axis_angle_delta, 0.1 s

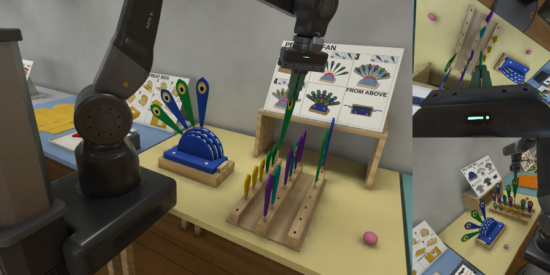R 430 -326 373, 0 10 -100, -53 84 8, 3. Base. Camera -319 -504 557, 79 47 -40, 53 -85 3

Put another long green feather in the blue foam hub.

position: 1.1 5.6 1.4; rotation: 0.26 -0.13 0.96 14.9; gripper: 0.0
base: 0.0 0.0 0.0
